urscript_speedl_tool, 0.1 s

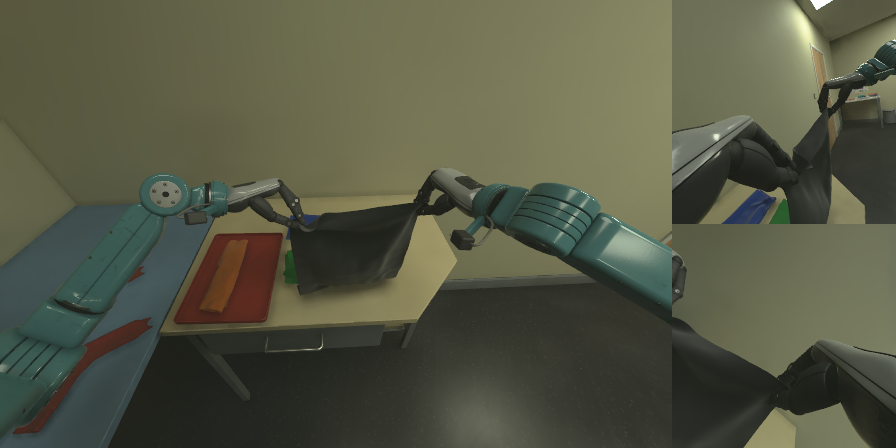R 171 301 395, -24 86 45, -18 -50 85, 0, tips 16 41 125, 23 51 126, 4 48 126. L -77 322 376, 66 74 -9, -57 42 -71, 0, tips 14 -39 125, 19 -51 126, 4 -49 126. Base. Head 0 41. Camera 1448, 0 66 75, 100 0 0

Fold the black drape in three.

speedl(in_tool([0.009, -0.049, -0.021, 0.00, 0.00, 0.00]), a=5) # right
rq_move(254) # right
set_thumb([0.000, 0.000, 0.000]) # right
set_index([0.000, 0.000, 0.000]) # right
set_middle([0.000, 0.000, 0.000]) # right
speedl(in_tool([0.021, 0.027, 0.009, 0.04, -0.04, 0.00]), a=5) # left
rq_move(255) # left
set_thumb([0.000, 0.000, 0.000]) # left
set_index([0.000, 0.000, 0.000]) # left
set_middle([0.000, 0.000, 0.000]) # left
set_base([0.000, 0.000, 0.00])
set_head([0.00, 0.00])
